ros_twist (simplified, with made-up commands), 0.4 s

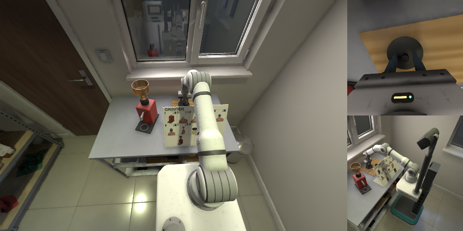R 745 10 838, 0 0 -100, -7 -100 0, 42. Base. Camera -1 146 1600, 62 -3 -78, -5 -100 0

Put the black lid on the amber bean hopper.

twist: {linear: {x: 0.001, y: 0.000, z: -0.004}, angular: {x: 0.00, y: 0.00, z: 0.00}}
gripper: {position: 0.015}
cmd_vel: {linear: {x: 0.000, y: 0.000}, angular: {z: 0.000}}
